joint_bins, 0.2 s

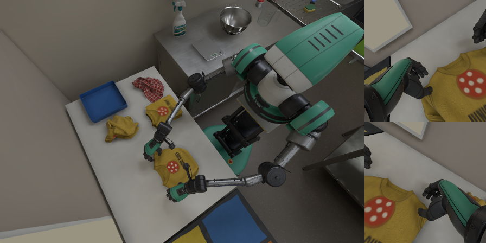R joints 64 22 -59 58 46 -52 36, 687 -117 875, 0 21 -98, 100 1 0, 36, tips 15 21 124, 21 72 125, 4 72 125, -13 72 122, -28 75 109. L joints 67 20 -65 56 52 -50 33, 684 91 874, -2 -21 -98, -100 7 1, 36, tips 15 -21 124, 21 -72 126, 4 -72 126, -13 -73 122, -28 -74 109. Torso joints 292. Base. Camera 743 164 1916, -28 -34 -90, -83 55 5

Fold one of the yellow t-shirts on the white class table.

128 129 127 131 126 125 128 97 128 128 128 128 128 128 128 128 128 128 128 128 128 128 128 128 130 126 136 119 124 139 95 128 128 128 128 128 128 128 128 128 128 128 128 128 128 128 128 128 128 128
